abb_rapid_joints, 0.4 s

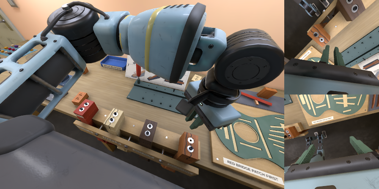R joints 40 114 23 126 131 -102 43, 291 -365 302, 0 0 -100, 0 -100 0, 110. L joints 132 3 -89 100 105 -90 41, 379 -65 158, 1 1 -100, 82 57 1, 16. Torso joints 405. Base. Head 20 48. Camera 188 27 448, 63 23 -74, 34 -94 0
T_ROB_R: MoveAbsJ [39.6,114.4,22.9,126.0,131.5,-101.9,42.8], vmax, fine, tool0;
T_ROB_R: g_MoveTo 110.0;
T_ROB_L: MoveAbsJ [131.8,3.3,-89.1,100.3,104.7,-89.6,41.5], vmax, fine, tool0;
T_ROB_L: g_MoveTo 15.6;
Set_torso [404.7];
Set_base [0.0,0.0,0.0];
Set_head [20.0,48.1];

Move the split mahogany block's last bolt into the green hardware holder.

T_ROB_R: MoveAbsJ [39.8,114.6,23.2,125.7,131.7,-102.1,42.7], vmax, fine, tool0;
T_ROB_L: MoveAbsJ [133.2,-0.2,-86.6,106.9,106.6,-88.6,38.3], vmax, fine, tool0;
Set_torso [402.8];
Set_base [-0.1,0.2,0.0];
